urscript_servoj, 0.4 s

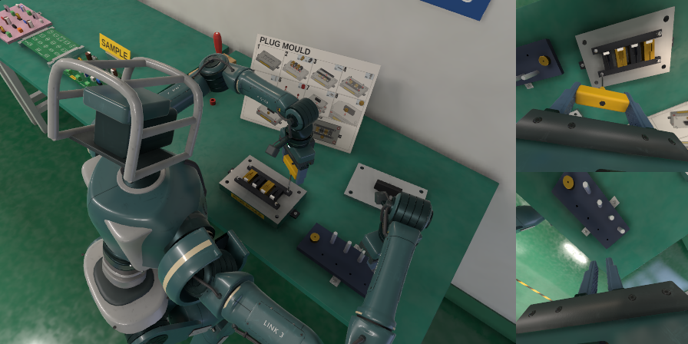R joints 130 75 -108 104 -75 109 -46, 381 -401 183, -1 0 -100, 97 -24 -1, 16. L joints 105 3 -85 83 -75 97 -109, 407 -68 151, 0 1 -100, 20 98 0, 75. Torso joints 259. Base. Camera -48 -517 944, 37 49 -79, 82 -57 2
servoj([2.2724, 1.3173, -1.8786, 1.8220, -1.3068, 1.8974, -0.8058]) # right
rq_move(218) # right
servoj([1.8356, 0.0447, -1.4870, 1.4542, -1.3135, 1.6993, -1.9026]) # left
rq_move(80) # left
set_torso([0.259])
set_base([0.000, 0.000, 0.0000])

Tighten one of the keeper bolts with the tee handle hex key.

servoj([2.2705, 1.3192, -1.8800, 1.8235, -1.3085, 1.8946, -0.8067]) # right
servoj([1.8029, 0.0415, -1.4436, 1.4593, -1.3559, 1.7184, -2.6161]) # left
rq_move(102) # left
set_torso([0.260])
set_base([0.000, 0.000, -0.0001])
